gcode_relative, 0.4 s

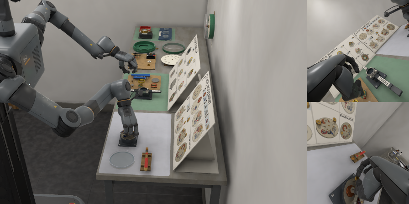R 533 -13 48, 0 2 -100, 34 -94 -1, 0, tips 15 36 107, 25 56 109, 6 45 63, -14 43 56. L 489 450 115, 35 -13 -93, -87 31 -37, 9, tips 17 -28 107, 26 -64 109, 6 -43 74, -13 -40 66. Base. Camera 685 -1330 1092, -3 84 -55, 100 5 1

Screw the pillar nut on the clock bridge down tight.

T1 G91 G1 X-0.4 Y-0.5 Z-0.2 A-0.2 B0.0 C-3.9 S0.2
